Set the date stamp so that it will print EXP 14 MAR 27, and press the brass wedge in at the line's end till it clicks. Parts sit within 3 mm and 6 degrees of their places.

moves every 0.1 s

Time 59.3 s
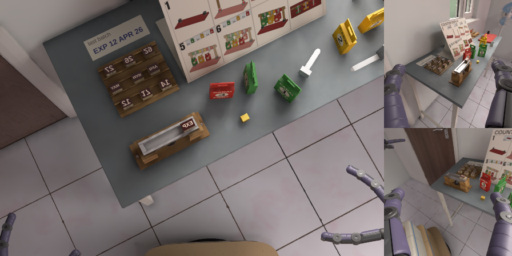C579 R570763264412531536543521588126t500426646i500574647e652752189 L424768247547513587588494453126t500575646i500426647e417776141

R500499499 L500499499
R500501499 L500501499
R500506499e499510501 L500507499e498504497
R499514499e498520501 L499514499e496510495
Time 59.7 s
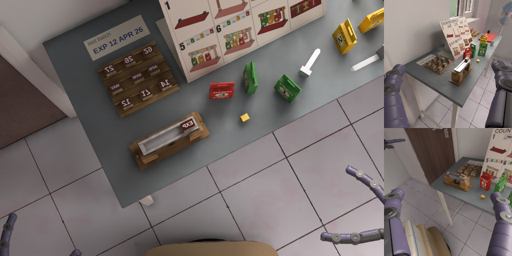C579 R570766264412531535543522588126t500426646i500574647e652754189 L424771247547514587588494453126t500575646i500426647e417776141

R499520499e498526501 L500521499e496515495
R500524499e498526500 L500524499e499516495
R500524499e498525500 L500524499e500517496
R500521499e499523500 L500521499e499518497
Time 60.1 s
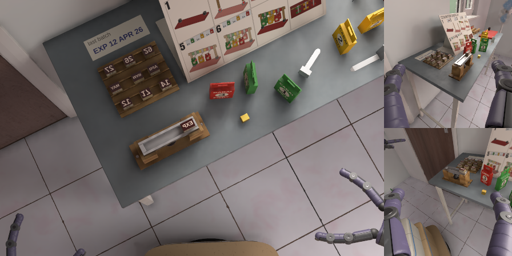C579 R570776264412531535543522588126t500426646i500574647e651765189 L424781247547513587588494453126t500575646i500426647e416783139

R500519500e499522501 L499520499e498518498
R500521499e499523501 L499521499e499518498
R500519499e499522501 L500519499e499517498
R499519499e499522501 L500519499e498517498
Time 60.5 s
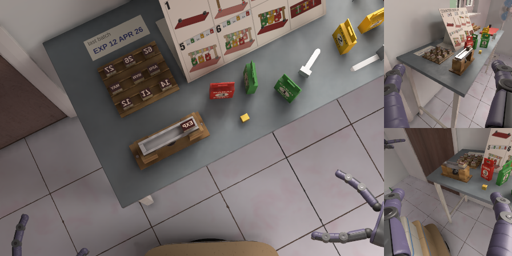C579 R570785264412531536543522588126t500426646i500574647e651775189 L424790247547514587588494453126t500575646i500426647e415791138

R499519499e499522501 L500519499e498517498
R500518499e499522501 L500518499e498517498
R500513499e500520502 L500513499e497516498
R500506499e500513502 L500506499e496509498
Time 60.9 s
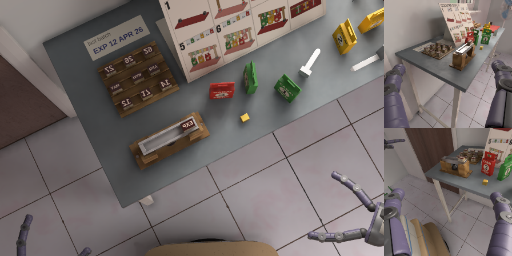C579 R570792264412531536543522588126t500426646i500574647e651784189 L424797247547514587588494453126t500575646i500426647e414798137

Le498502499
hold
hold
hold
R499499500t500501500i500499500 L500500500t500499500i500501500
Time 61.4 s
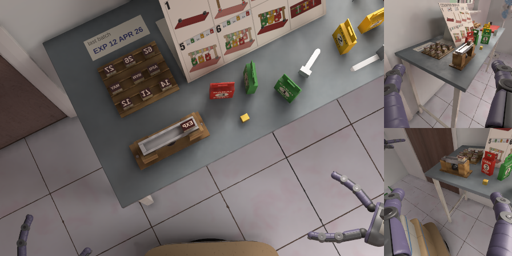C579 R570793264412531536543522588126t500426646i500574647e651786190 L424798247547514587588494453126t500575646i500426647e414799137

R496500505501502499500t500512500i500488500 L502500505501503500500t500488500i500512500
R492501510501504499500 L504500510501505500500i500512500
R489502514501505499500t500510499i500490499 L505500512501506499500t500489500i500511500
R488502516502506498500t500507499i500490499 L506500512501507499500t500493500i500511500
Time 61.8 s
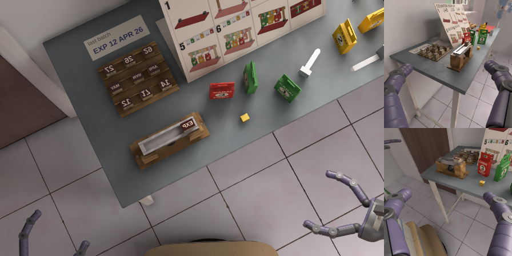C579 R567793268414532540547520586107t500438646i500561647e650787193 L426798251552512584585494448108t500562646i500438647e410800141

R486503519502508497500t500506500i500489500 L508500515501508499500t500494500i500511500
R485504521502509497500t500506500i500488500 L509500519501509499500t500495500i500511500
R483504523502509497500t500506500i500488500 L509500522501510499500t500494500i500511500
R482504524502509497500t500507500i500488500 L509500524501512499500t500493500i500511500
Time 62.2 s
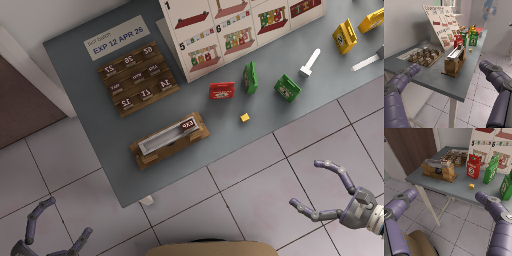C579 R561796278421534551558516580085t500446646i500548647e645791201 L430798259564510577577494437087t500555646i500451647e401801153

R482504525502509497500t500508500i500488500 L509500523501512499500t500492500i500511500
R482504525502510497500t500508500i500488500 L509499522500512500500t500492500i500512500
R482504525502510496500t500508500i500488500 L508498520498513503500t500492500i500512500
R482504525501510496500t500508500i500488500 L507497519496514505500t500492500i500512500
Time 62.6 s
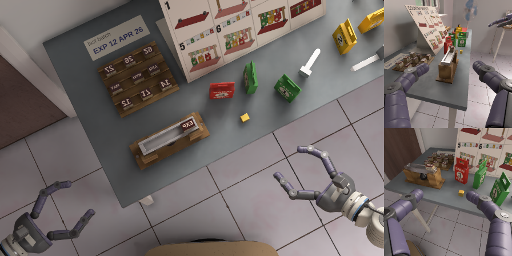C579 R553798290430536562569510572061t500456646i500534647e636798212 L434799269577510563564494423063t500545646i500465647e391797170

R482504526501510497500t500509500i500488500 L507497518495515506500t500493500i500512500
R482504526501510497500t500512500i500495500 L506497517495514506500t500489500i500507500
R483505525501510496500t500512500i500495500 L505496509495513509500t500488500i500506500
R483507524500510495500t500512500 L506494500496513512500t500487500i500504500
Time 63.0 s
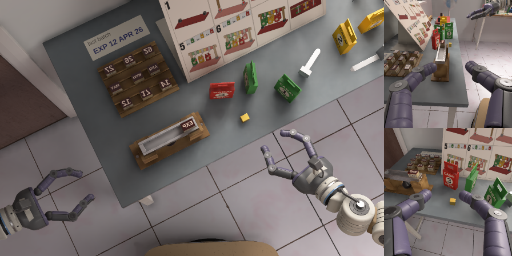C579 R546800300440538570578507562041t500467646i500524647e623803222 L436798275586520547549492413043t500534647i500475647e382785188

R484508522499509495500t500503499i500492498 L506494496496512512500t500497499i500503499
R486510521498508495500t500514495i500476491 L506494496496512512500t500490497i500517495
R489515518495507495500t500505499i500494498 L506493495497512513500t500495500i500501500e498474529
R491520514493506494500t500514497i500486495e471503513 L507493494498512513500t500490498i500512496e500475527
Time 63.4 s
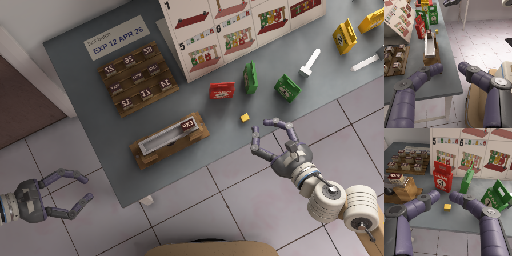C579 R539806311454546576586502551010t500481643i500508642e610805229 L439797274587540527531495405019t500522645i500486645e379773200

R494523509491504493500t500496503i500514505e469504509 L508494493499511512500t500500501i500493502e502479525
R496523507490503494500e470503508 L508493493500511512500e504482524
R498524505490502494500e472502507 L508493493500510511500e505483522
R498525502490501494500e474501505 L508494493500509510500e505482519
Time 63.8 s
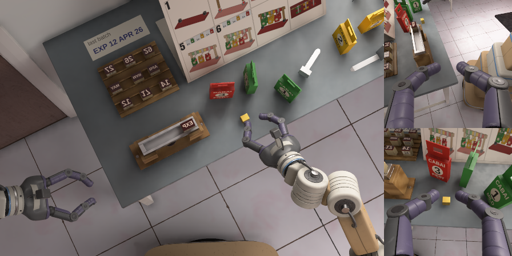C579 R536817315463560570588500547025t500478646i500520646e598807233 L441795271582556513517498401024t500521646i500481646e380765209

R498522502492500496500e481500502 L507495494500508509500e504483515
R499519503494500497500 L505495495501507507500e504485512
R499517504496500498500 L505496495501506506500e503486510
R498514505498500499500 L505496495500505506500e504487508
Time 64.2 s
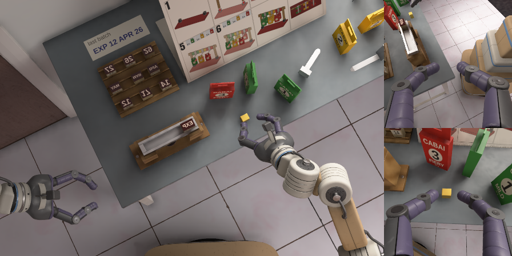C579 R535827317466569564588500547027t500478646i500522647e593807233 L443794269576564505506500400025t500521646i500479647e381758213

R499508503 L504497497500503504500e503490506
Le502497505
hold
hold
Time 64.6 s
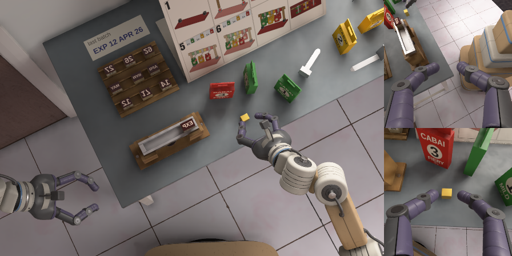C579 R535829318466569564588500547028t500478646i500522647e594806234 L444794268574567503504500400026t500521646i500479647e382755214

hold
hold
L502498498
R502497498 L502497497
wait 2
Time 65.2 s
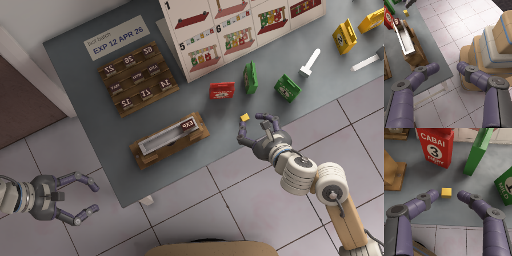C579 R535829317466569564588500547028t500478646i500522647e594806233 L444794268574567503504500400026t500521646i500479647e381755214

hold
R498506501500501500500
R496514503
R497516504
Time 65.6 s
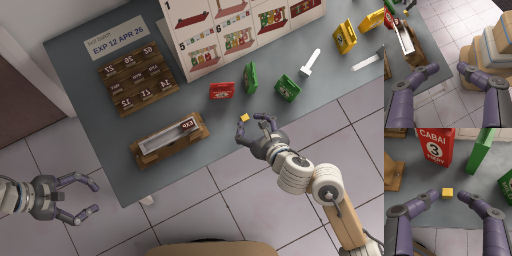C579 R534832318467570564589500547028t500478646i500522647e594806233 L444794268574567503504500400026t500521646i500479647e381755214

R498514504500501500500 L502498499
R497511504
R498509504t500505500i500495500
R499505502
